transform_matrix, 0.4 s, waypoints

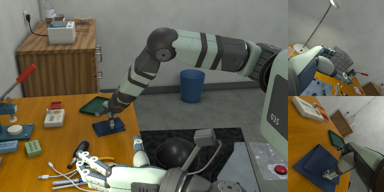R 518 -512 25, 6 -20 -98, 25 -94 21, 56, tips 12 -5 103, 12 89 103, 5 37 62, -9 34 55. L 523 111 334, 32 -95 3, -95 -32 4, 81, tips 13 10 103, 18 -89 104, 3 -89 105, -11 -90 102. Camera 527 520 628, -13 -89 -44, -99 14 0
right matrix: 0.965 0.253 0.063 0.518 0.261 -0.945 -0.200 -0.512 0.009 0.209 -0.978 0.025; gripper: 0.056; thumb: 0.012 -0.005 0.103; index: 0.012 0.089 0.103; middle: 0.005 0.037 0.062; ring: -0.009 0.034 0.055
left matrix: 0.024 -0.947 0.320 0.523 0.042 -0.318 -0.947 0.111 0.999 0.036 0.032 0.334; gripper: 0.081; thumb: 0.013 0.010 0.103; index: 0.018 -0.089 0.104; middle: 0.003 -0.089 0.105; ring: -0.011 -0.090 0.102

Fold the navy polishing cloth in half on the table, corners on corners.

right matrix: 0.965 0.253 0.063 0.521 0.261 -0.944 -0.201 -0.503 0.008 0.211 -0.978 0.023; gripper: 0.057; thumb: 0.014 -0.006 0.103; index: 0.013 0.089 0.104
left matrix: 0.024 -0.947 0.320 0.523 0.042 -0.319 -0.947 0.111 0.999 0.036 0.032 0.334
